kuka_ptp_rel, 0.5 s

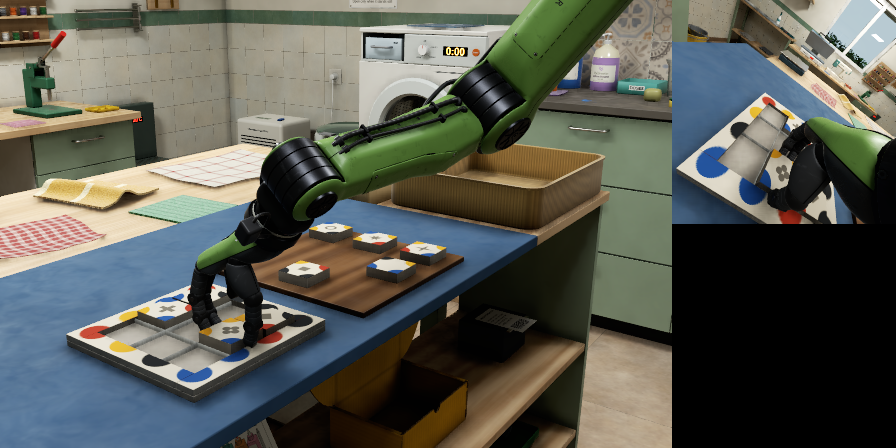R joints 2 37 82 -79 83, 409 -518 30, -1 0 -100, 12 -99 0, 48, tips 15 15 124, 24 78 125, 6 79 125, -10 43 56. Torso joints 883. Base. Camera 907 148 411, -68 -67 -29, -70 71 0

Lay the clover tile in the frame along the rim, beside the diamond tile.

PTP_REL {A1 -0.15, A2 0.05, A3 0.11, A4 0.00, A5 0.17}
GRIP(57.3)
SET_thumb({thumb_x -3.6, thumb_y -31.7, thumb_z 5.3})
SET_index({index_x 1.2, index_y 18.5, index_z 2.2})
SET_middle({middle_x 0.9, middle_y 17.4, middle_z 3.0})
